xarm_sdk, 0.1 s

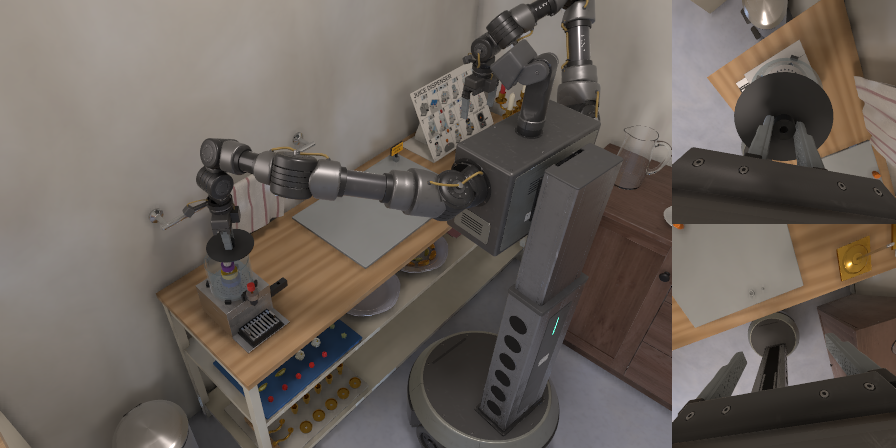R 373 -200 1175, 0 0 -100, 0 -100 0, 110. L 484 674 1038, -1 -1 -100, 82 -58 0, 29. Base. Camera -621 1094 2094, 61 -44 -66, -61 -79 -4
right.set_servo_cartesian([372.8, -199.6, 1174.6, 180.0, 0.0, 0.0])
right.set_gripper_position(850)
left.set_servo_cartesian([484.0, 674.0, 1037.7, -180.0, 0.5, 54.8])
left.set_gripper_position(225)
base.move(0.0, 0.0, 0.0)

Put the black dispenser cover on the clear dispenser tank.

right.set_servo_cartesian([372.3, -200.1, 1174.7, 180.0, 0.0, 0.0])
left.set_servo_cartesian([493.9, 688.6, 1033.4, -179.9, 0.2, 54.8])
left.set_gripper_position(180)
